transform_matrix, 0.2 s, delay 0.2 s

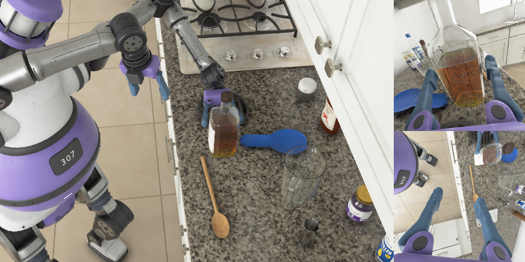R 388 146 1293, 4 22 -97, 93 35 12, 68. L 458 391 1020, 71 -71 0, -71 -71 0, 100. Camera 1017 -504 2171, -39 53 -75, 79 61 2
right matrix: -0.369 0.929 0.043 0.388 0.910 0.351 0.223 0.146 0.192 0.121 -0.974 1.293; gripper: 0.068
left matrix: 0.002 -0.707 0.707 0.458 -0.001 -0.707 -0.707 0.391 1.000 0.000 -0.002 1.020; gripper: 0.100

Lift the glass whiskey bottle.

right matrix: -0.369 0.929 0.042 0.388 0.910 0.351 0.223 0.146 0.192 0.121 -0.974 1.293
left matrix: 0.003 -0.706 0.708 0.474 -0.002 -0.708 -0.706 0.373 1.000 0.001 -0.003 1.019
